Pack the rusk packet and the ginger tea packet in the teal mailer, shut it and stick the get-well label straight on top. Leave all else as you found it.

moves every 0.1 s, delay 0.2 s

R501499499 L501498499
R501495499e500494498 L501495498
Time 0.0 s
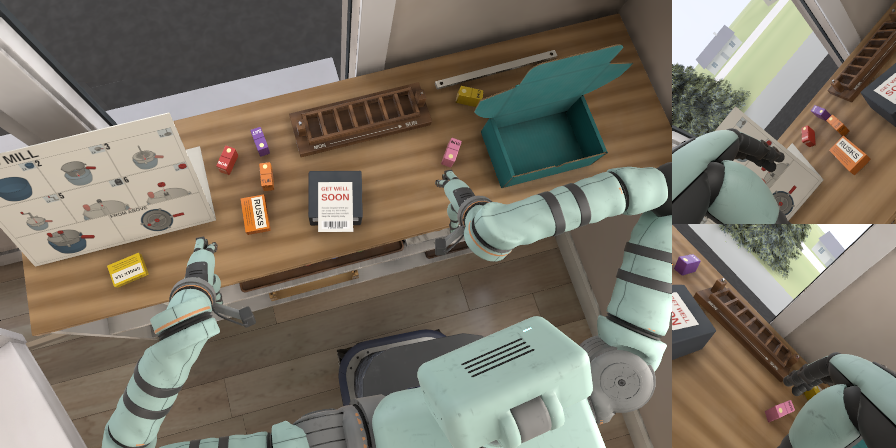C576 R554740320500600500479500598081t513490603i518589604m503590605e633690312 L449722282500600500521500402081t513510603i518411604m503411605e424713202

R502488498e501481493 L502488497e502484496
R502479497501500500500e501470489 L502479497501500500500e503474492
R502473497e501468488 L502474497e503470494
R501476498e501472490 L502476498e502471495
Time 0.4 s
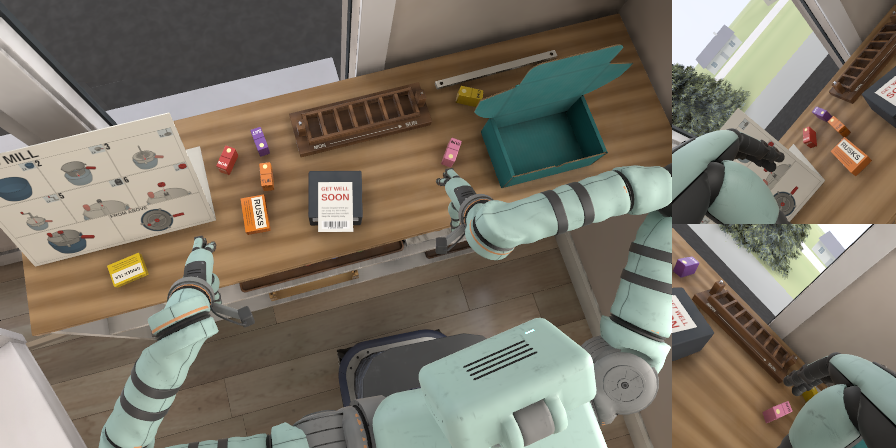C576 R555736319500600500479500598081t513490603i518589604m503590605e633686310 L449718282500600500521500402081t513510603i518411604m503411605e424711201

R501480500e500475491 L501479499e502472495
R501482501e501477492 L501481500e502473495
R501483500e500478493 L501482500e502474496
R501482500e500477493 L501481500e502473496
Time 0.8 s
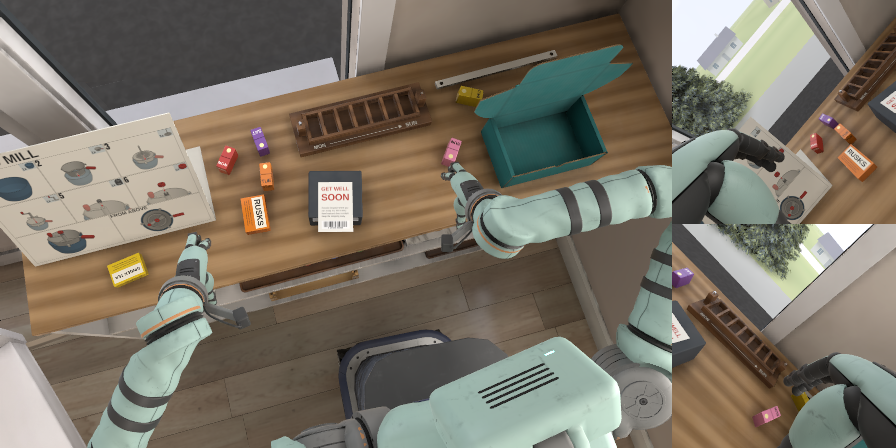C576 R555726319500600500479500598081t513490603i518589604m503590605e633672305 L449708281500600501521501402081t513510603i518411604m503411605e425698198

R501481500e500476493 L501481500e502472496
R501484500e499477494 L501484499e502473496
R501491500e499483496 L501490500e501479497
Re499493498 Le501489499
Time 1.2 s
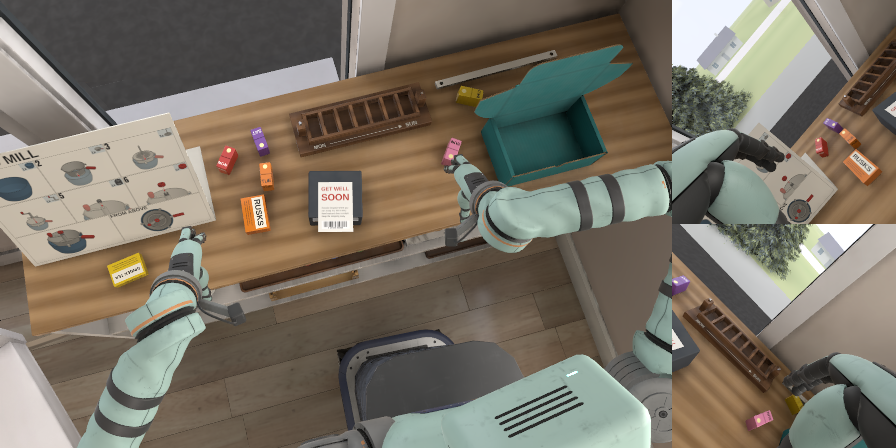C576 R554718319500600500479500598081t513490603i518589604m503590605e633662301 L449700282500600501521500402081t513510603i518411604m503411605e426686196

R501501500499500500500 L502500500499500500500
hold
L501497500
hold
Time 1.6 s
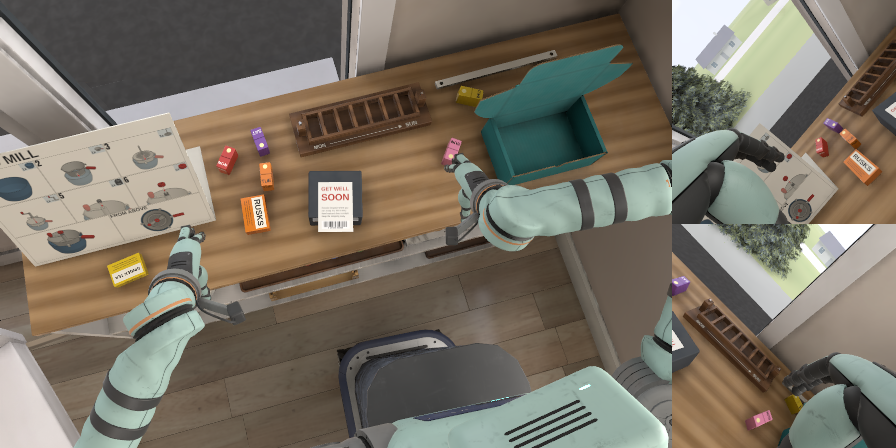C576 R554718319501600499479501598081t513490603i518589604m503590605e632657301 L449700282500600499521499402081t513510603i518411604m503411605e427680195

R502497498 B500503500
B502511500
B504524499
B506537499
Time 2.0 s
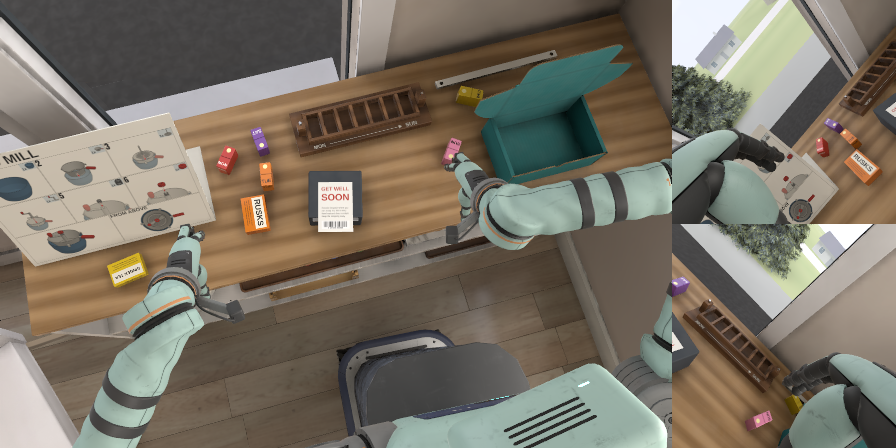C576 R554718319500600499479501598081t513490603i518589604m503590605e632657300 L449699282500600500521500402081t513510603i518411604m503411605e426681195

B508547499
B510555499
B510559499
B510560499
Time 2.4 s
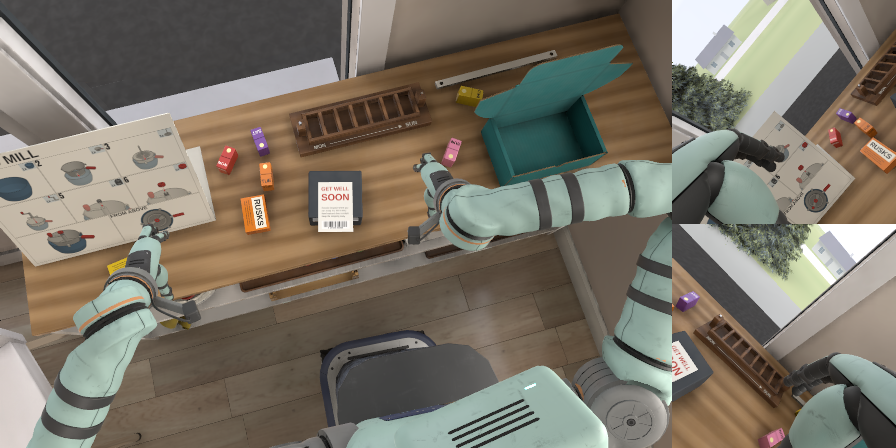C576 R537718319500600499480501598081t513490603i518589604m503590605e617657300 L431699282500600499520499402081t513510603i518411604m503411605e411681195

B509557499
B508551499
B507543499
B506532499
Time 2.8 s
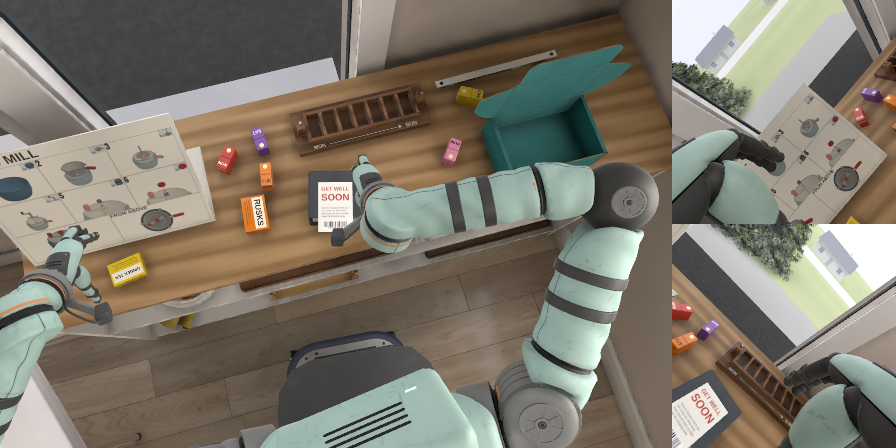C576 R510718318501600499480501598081t513490603i518589604m503590605e591657298 L404700281501600500520499402081t513510603i518411604m503411605e385680194

B503519499
hold
hold
L506496498501500501500
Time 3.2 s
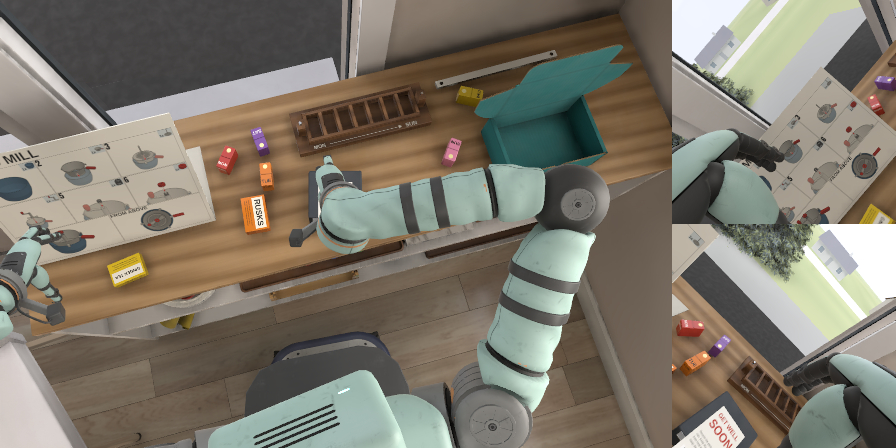C576 R497718317501600499480501598081t513490603i518589604m503590605e578657297 L391700281501600499520499402081t513510603i518411604m503411605e370680194

hold
hold
hold
hold
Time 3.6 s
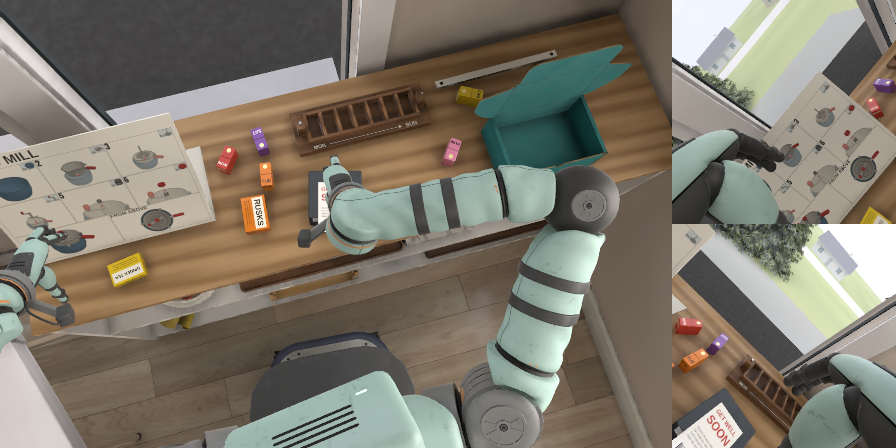C576 R500718317500600499480501598081t513490603i518589604m503590605e577657297 L394699281500600500520500402081t513510603i518411604m503411605e370681194

hold
hold
hold
R500500498499500501500
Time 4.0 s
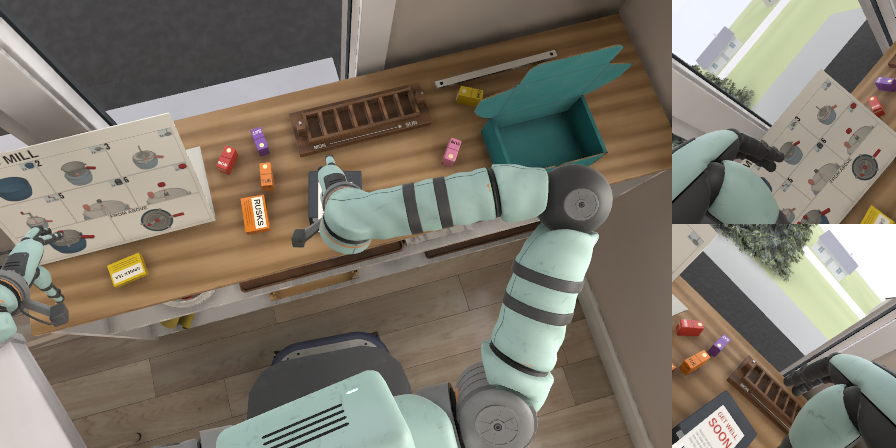C576 R499718317500600499480501598081t513490603i518589604m503590605e577657297 L393699281500600500520500402081t513510603i518411604m503411605e370681194

R498503495496501501500
R497506491493502502500e498503502 L500499499
R496508488489503504500e500503502
R495509483486504506500e500506503
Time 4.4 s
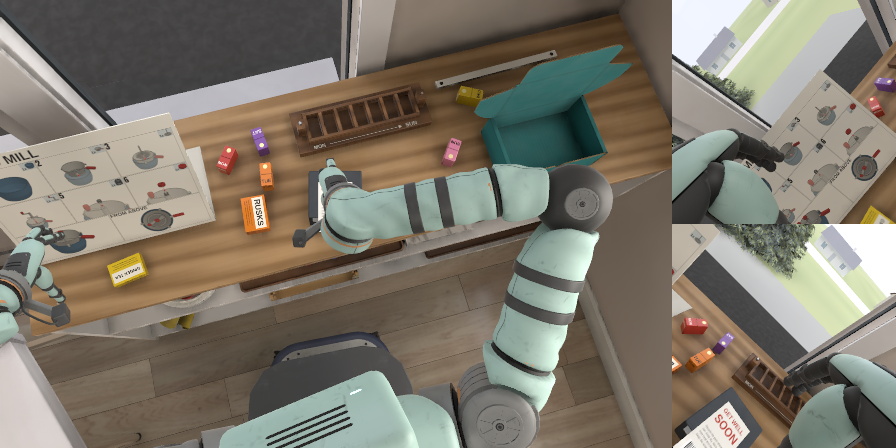C576 R498719316499600495481505598081t513490603i518589604m503590605e577658298 L393699281500600500520500402081t513510603i518411604m503411605e370681194

R493511479482505507500e499508504
R490512475478506508500e500510505
R487509472475509510500e500511505
R484506469472511511500e499515506
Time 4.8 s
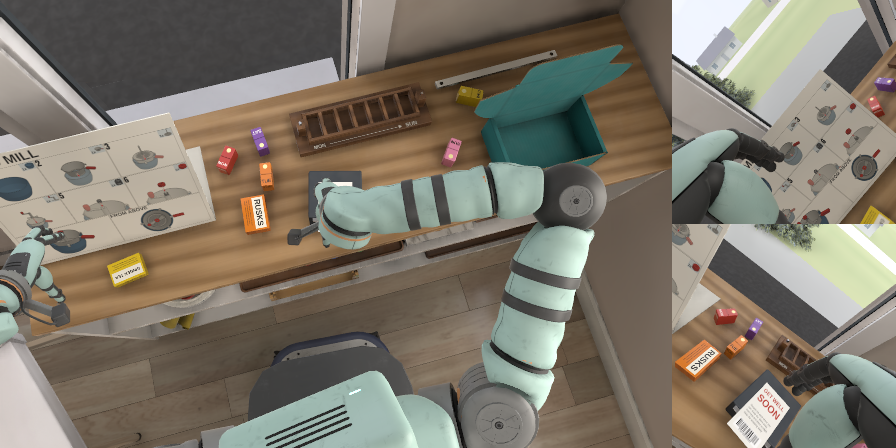C576 R494724307489595472487527595081t513490603i518589604m503590605e576660299 L393699281500600500520500402081t513510603i518411604m503411605e370681194

R481503466469513512500e500515506
R479498465465516512500e499516506
R476490468462519512500e499518506
R474483471459522512500e500520507
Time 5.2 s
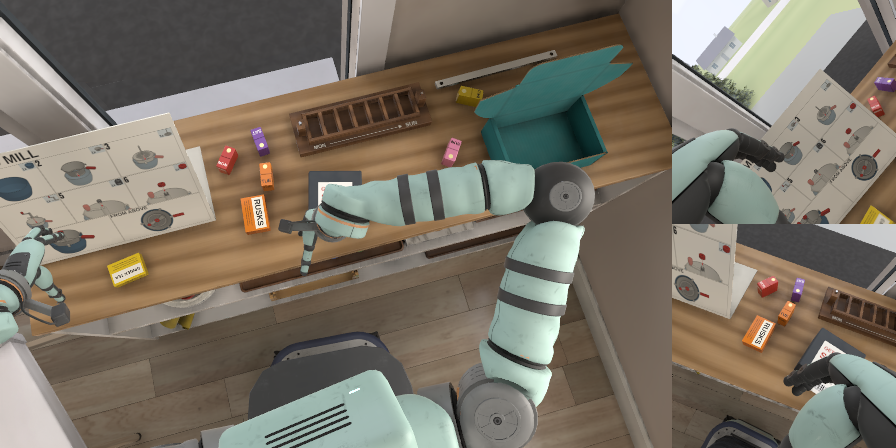C576 R486726292467571438495564576081t513490603i518589604m503590605e575666301 L393699281500600500520500402081t513510603i518411604m503411605e370681194

R472477478456524511500e501522506
R470471487453526510500e499524506
R470468498451529509500e500525505
R472468510448531507500e502526504
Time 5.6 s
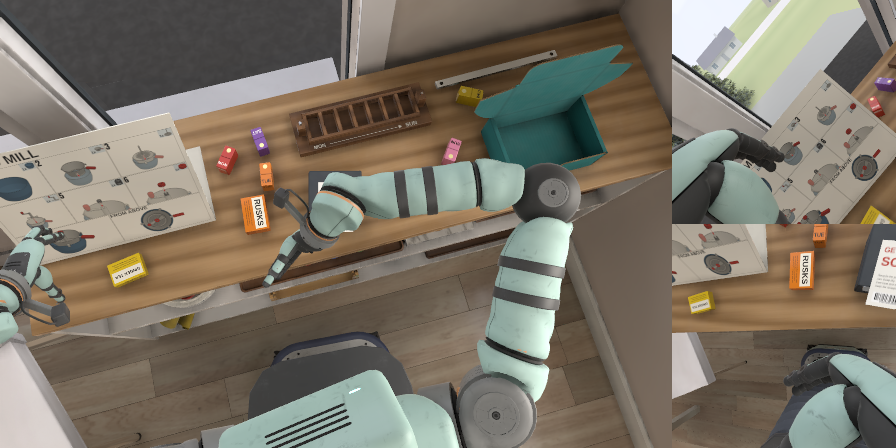C576 R472716281435518426500597523081t513490603i518589604m503590605e575674304 L393699281500600500520500402081t513510603i518411604m503411605e370681194

R475470523445532504500e500529504
R478476536443533501500e500530503
R483486546441533499500e500530502
R489497552439532497500e501529500
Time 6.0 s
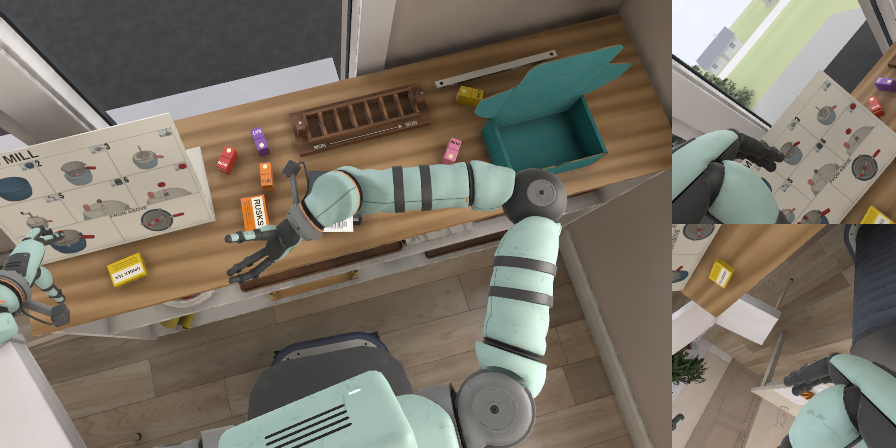C576 R459702289409469473487585449081t513490603i518589604m503590605e575684306 L393700281500600500520500402081t513510603i518411604m503411605e370681194

R495511555438530495500e501530499
R500524553437528494500e501530498
R505537547436527493500e501530497
R510547538436524491500
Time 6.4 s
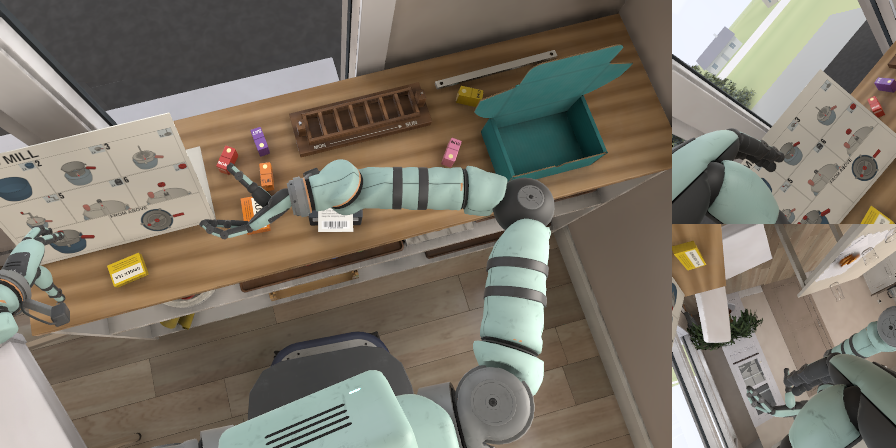C576 R454704315411485543455517412081t513490603i518589604m503590605e575695306 L393699281500600500520500402081t513510603i518411604m503411605e370681194

R513552526436521491500
R514552515437518493500e503531493
R509547504444515492500e497530494
R498537492461509486500e485525496
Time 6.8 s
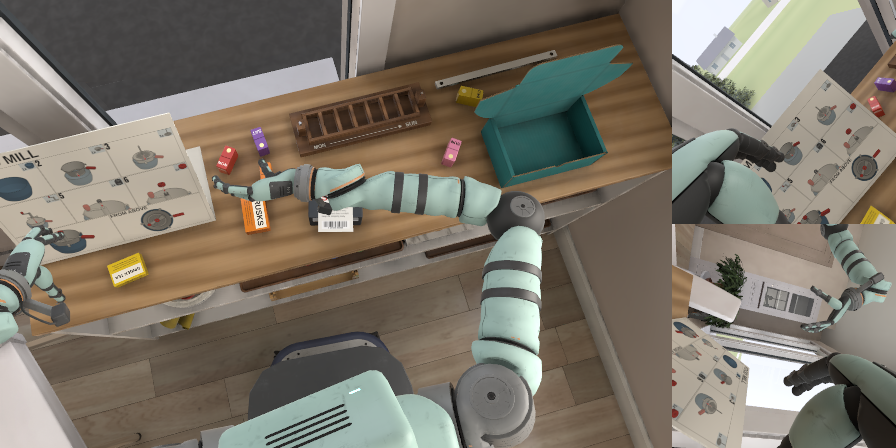C576 R458728330432549554427452451081t513490603i518589604m503590605e576707304 L393699281500600500520500402081t513510603i518411604m503411605e370681194

R490528485477503481500e476519498
R490521481486499479500e473514499
R493517480489498480500e474512499
R497514480490497482500e476511498
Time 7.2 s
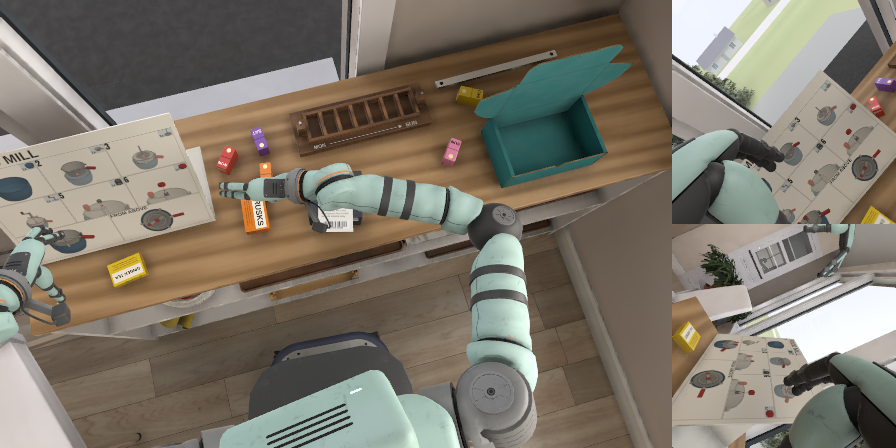C576 R457745326453585525412455487081t513490603i518589604m503590605e570718302 L393699281500600500520500402081t513510603i518411604m503411605e370681194

R500512481492497483500e478510497
R502509482493496484500e479508497
R503506483494496486500e481507497
R503504485495496488500e484506496
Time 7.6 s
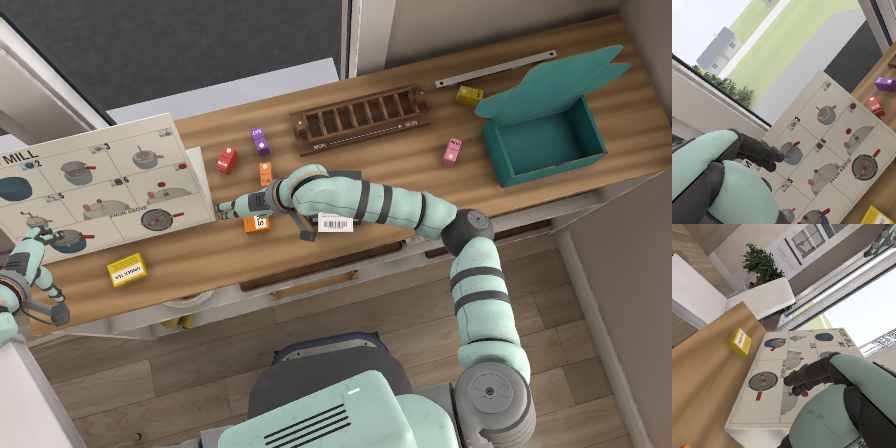C576 R456752317477597510403479488081t513490603i518589604m503590605e560724301 L393699281500600500520500402081t513510603i518411604m503411605e370681194

R504503487496497490500e486505496
R504501490497497492500e488504497
R503500492498497494500e490504498
R503500494499498496500e493502498
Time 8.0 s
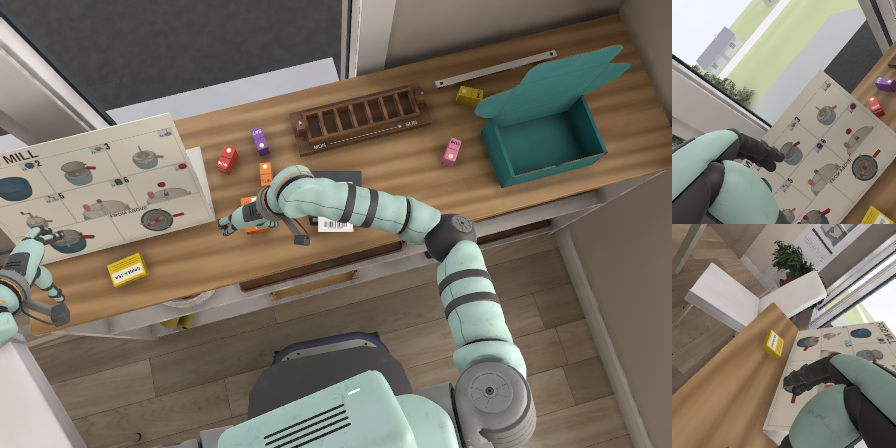C576 R458755311493600503402493484081t513490603i518589604m503590605e553727300 L393699281500600500520500402081t513510603i518411604m503411605e370681194

R502500496499499497500e495501499
hold
hold
hold
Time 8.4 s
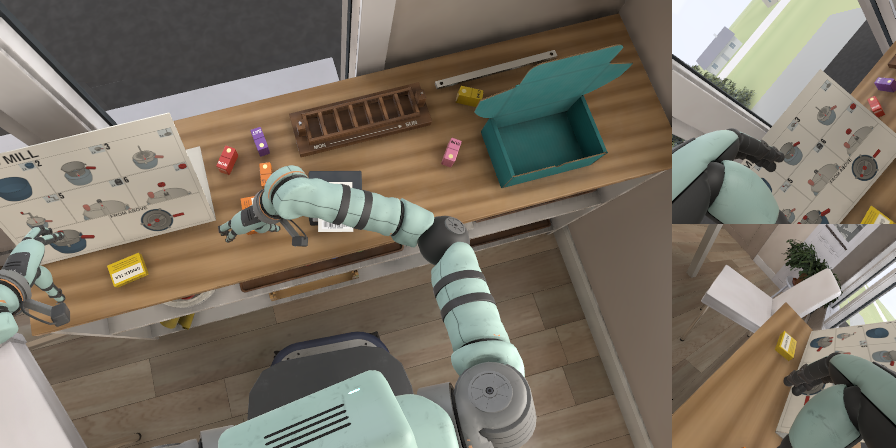C576 R459755308500600500402500481081t513490603i518589604m503590605e550728299 L393699281500600500520500402081t513510603i518411604m503411605e370681194

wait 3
R502497498
hold
hold
R502499500 L501500499m500501500
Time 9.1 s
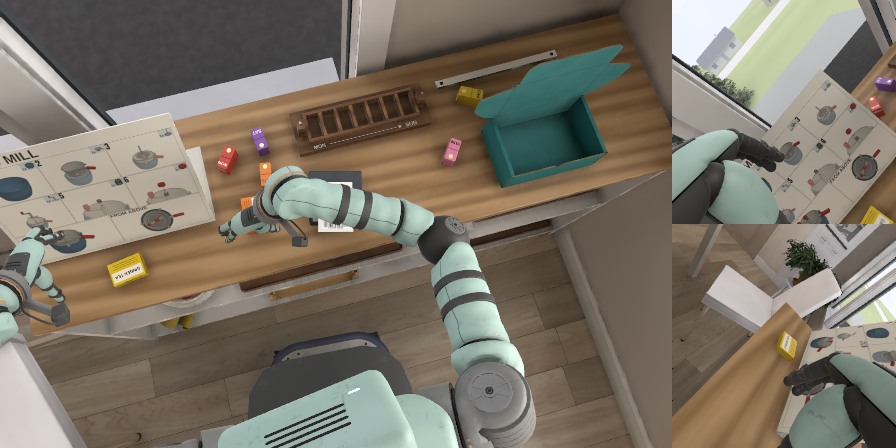C576 R459755308500600500402500481081t513490603i518589604m503590605e550728299 L393699281500600500520500402081t513510603i518411604m503411605e370681194

R501504505t500505501i500495501m500495500 L500506500500499500500t500495501i500505501m500505500
R499510511 L499515502
R496519520 L498528505500497500500i500505501m500505500
R495527528m500498500 L496538506500496500500t500495501m500501500
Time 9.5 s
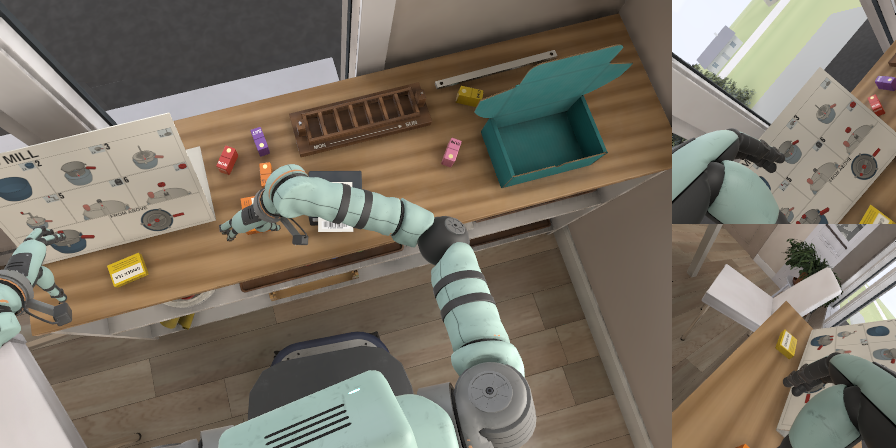C576 R459757310500600500402500481081t513492604i518586605m503587605e550728299 L392702281500600500521500402081t513508604i518414605m504413605e370681194

R495531531 L495545507500496500500t500490501i500505501m500502500
R496530529 L495548508500496500500t500498500i500501500m500501500
R497522522 L495548508501496501500t500495500i500503500m500503500
R499513514 L496547508501495501500t500505499i500498499m500501500
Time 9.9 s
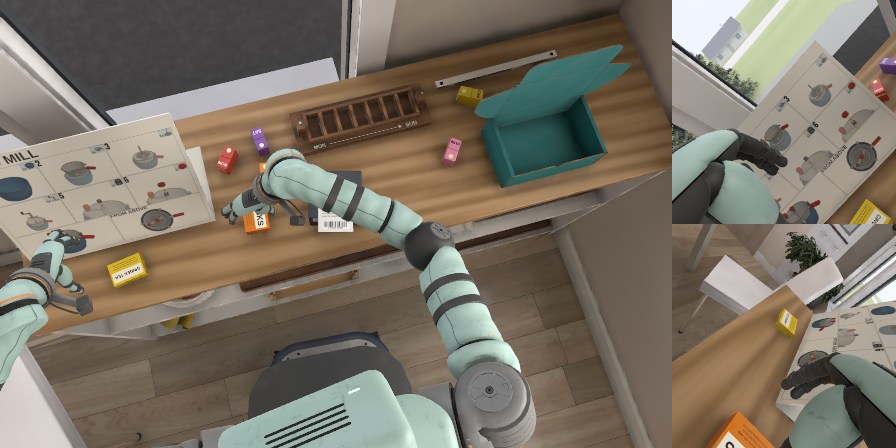C576 R456769322500600499402500481077t513495604i518584605m503584605e544730297 L390720285501600500526499403070t513500605i518419606m504416605e369684193

R500505506 L495546506501495500500e499498514
L494544506500495500500e492535510
R501499499 L495545508500496500500t500502500
R501499499501500500500 L495548508500496500500
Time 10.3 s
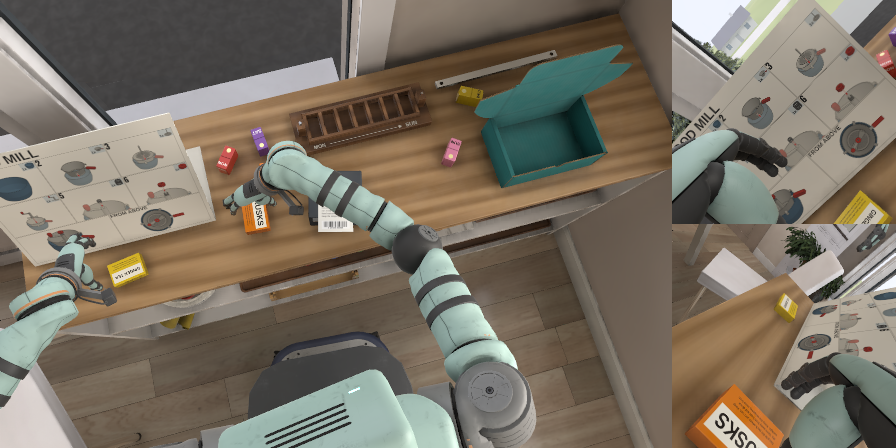C576 R455775328500600499402500481077t513495604i518584605m503584605e538730295 L387742288500600500533500406073t513503604i518418605m504418605e369682197

L495549508500495501500
L495546507501495501500
L496538506
R501498499 L497529504500497500500
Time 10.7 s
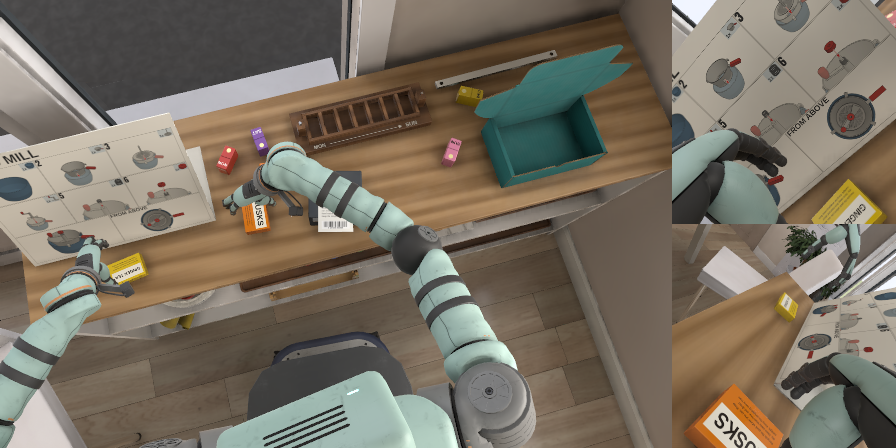C576 R455775328500600500402500481077t513495604i518584605m503584605e538730295 L385764292500600500539499408074t513504605i518417605m504418605e368705201

L498516501
L499505500
hold
hold
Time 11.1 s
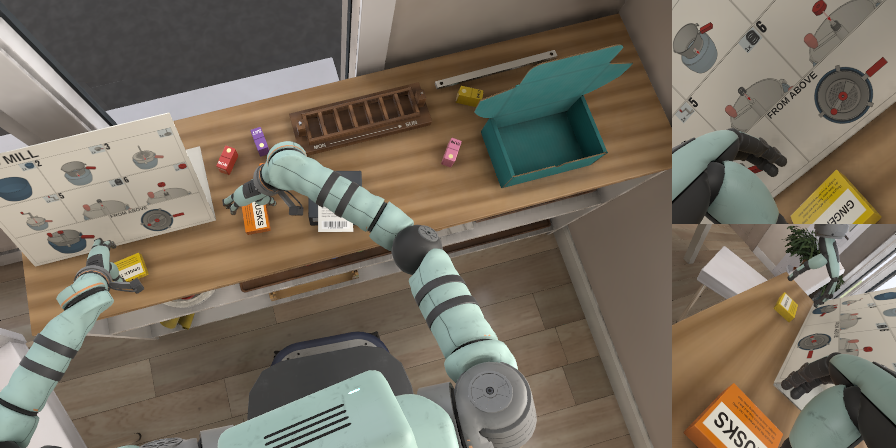C576 R455775328500600500402500481077t513495604i518584605m503584605e538730295 L383775294501600500542499409074t513504605i518417605m504418605e370717203

L501498499
hold
L501497499
L502496498
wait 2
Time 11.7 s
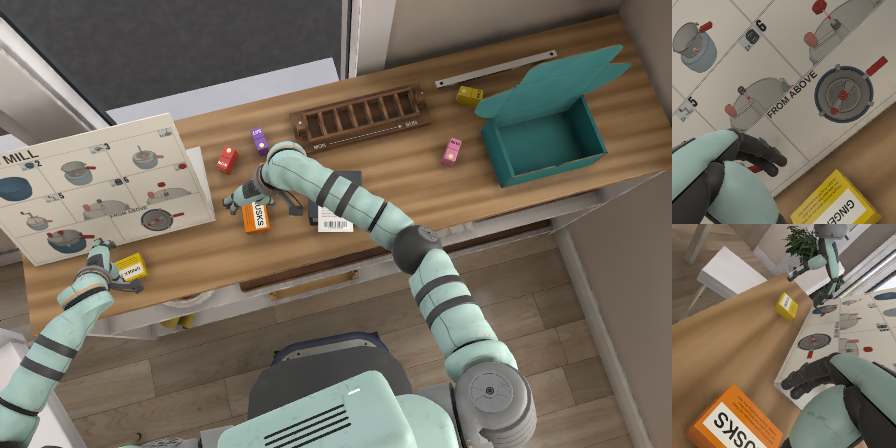C576 R455775328500600500402500481077t513495604i518584605m503584605e538730295 L383775294500600500542500409074t513504605i518417605m504418605e370717203

R501503499 L501503499
R501509498 L501509499500500501500
R500515497 L501515498
R500520497 L501520498
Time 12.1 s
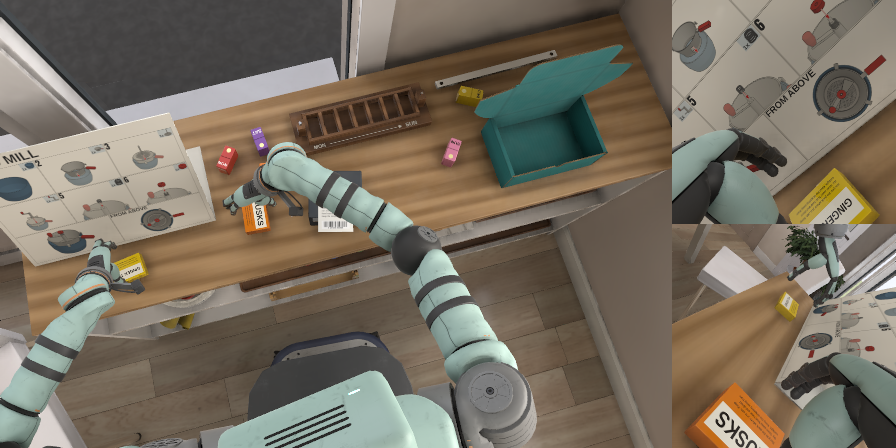C576 R455776328500600500402500481077t513495604i518584605m503584605e538730295 L383776294500600500542500409074t513504605i518417605m504418605e370717203

R501521498 L502521498
R501519499 L502518499
R501514499 L501513499
R501508499 L501508499
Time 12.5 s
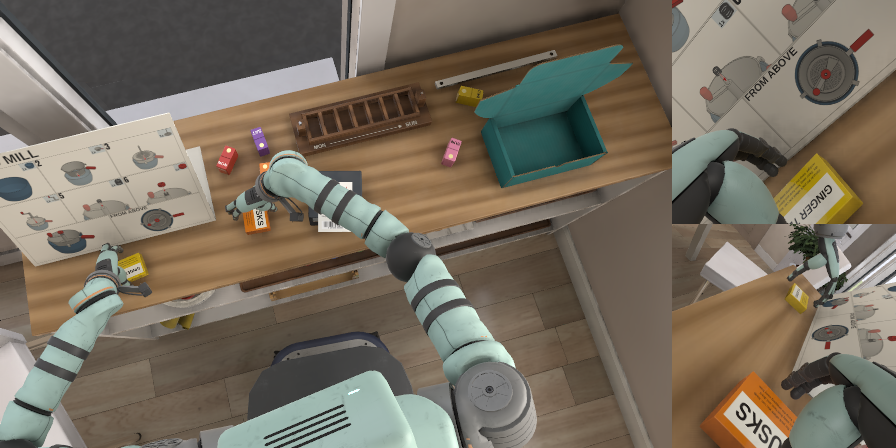C576 R455785327500600500402500481077t513495604i518584605m503584605e536733292 L384785294500600500542500409074t513504605i518417605m504418605e372723202

R501503499 L501503499
hold
hold
hold
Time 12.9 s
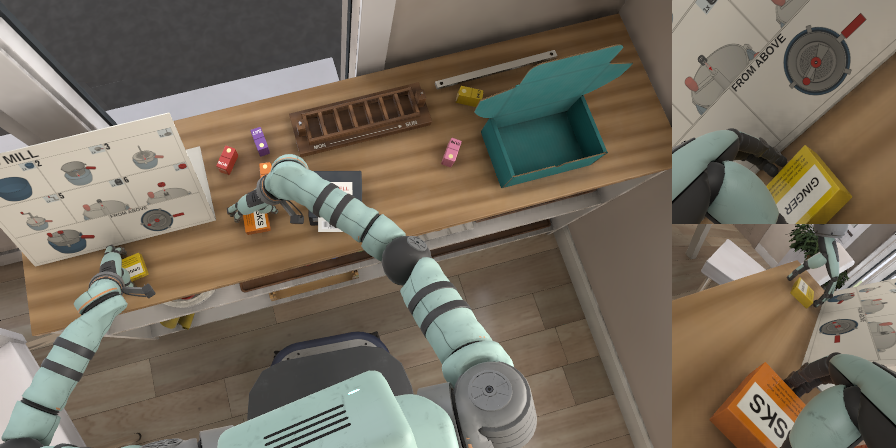C576 R455789327500600500402500481077t513495604i518584605m503584605e534734291 L383789294500600500542500409074t513504605i518417605m504418605e374727202

Rt500506500i500494500m500494500 Lt500495500i500507500m500506500
Rt500512500i500489500m500489500 Lt500489500i500512500m500511500
Rt500512500i500488500m500488500 Lt500489500i500513500m500512500
Ri500494500 Lt500489500i500506500m500510500
Rt500505500i500497500m500498500 Lt500496500i500506500m500505500
Rt500509500i500494500m500497500 Lt500501500i500501500m500501500
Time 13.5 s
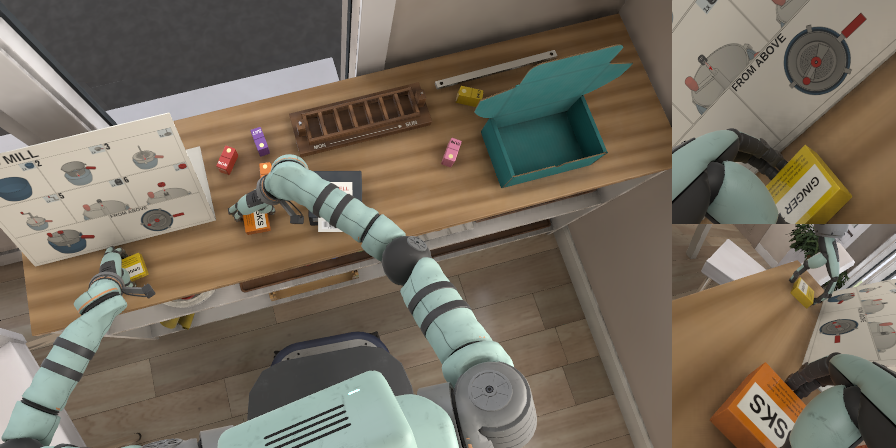C576 R455789327500600500402500481058t513504605i518574605m503575605e534734291 L383789294500600500542500409056t513495605i518428605m504427605e374727202

Lt500497500i500503500m500501500
Ri500494500m500496500 Lt500491500i500505500m500502500
R502496499t501508500 L501496499
R502493499 L501493499i500505500m500503500
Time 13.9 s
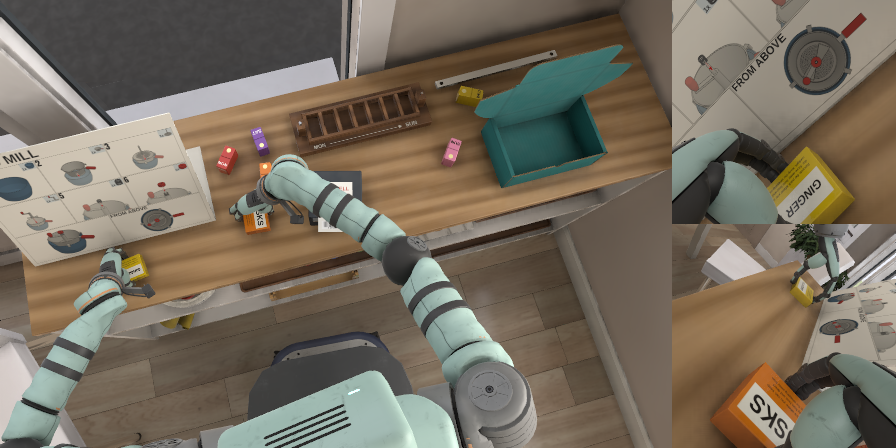C576 R455789327500600500402500481051t513508605i518571605m504572605e534734291 L383789294500600500542500409050t513493605i518431605m504431605e374727202

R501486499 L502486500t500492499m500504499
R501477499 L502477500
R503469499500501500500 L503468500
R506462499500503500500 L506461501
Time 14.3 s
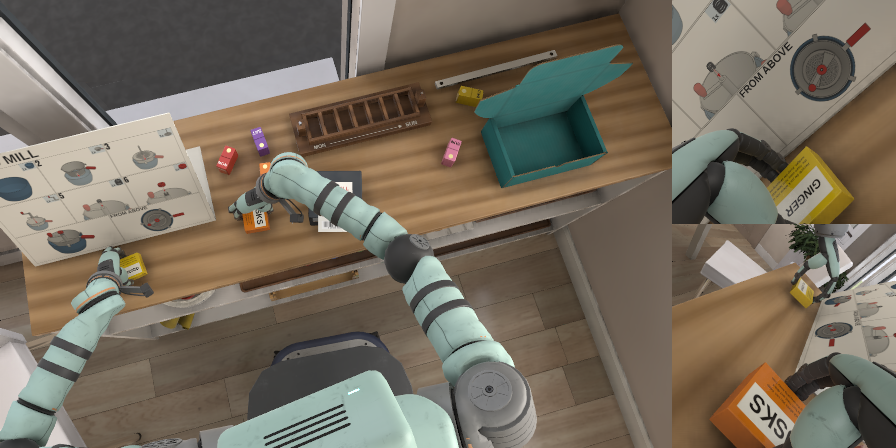C576 R455785327500600500402500481051t513508605i518571605m504572606e535734291 L384785294500600500542500409048t513492605i518431605m504431605e373725202

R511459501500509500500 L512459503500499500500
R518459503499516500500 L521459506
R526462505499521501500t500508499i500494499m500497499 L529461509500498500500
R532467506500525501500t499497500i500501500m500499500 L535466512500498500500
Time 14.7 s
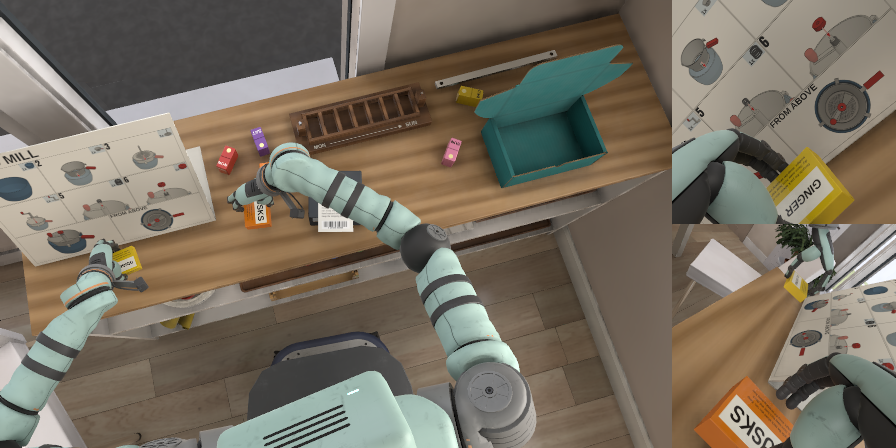C576 R458769328500600501400500491044t513512605i518568605m504570605e542730296 L387769295499600500543500410048t513492604i518432605m504431605e370717204

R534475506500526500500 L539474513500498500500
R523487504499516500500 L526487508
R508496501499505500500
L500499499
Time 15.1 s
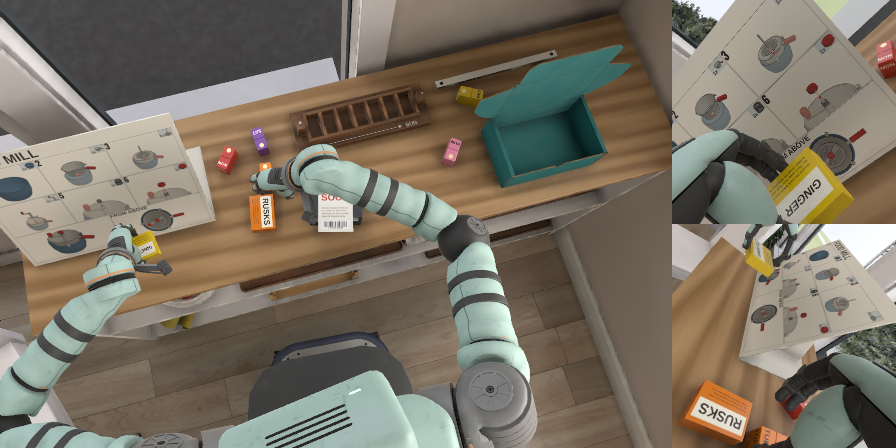C576 R471757331500600501403500526043t513512605i518567605m504568605e559727299 L402756300499600500546500411048t513492604i518432605m504431605e371716215

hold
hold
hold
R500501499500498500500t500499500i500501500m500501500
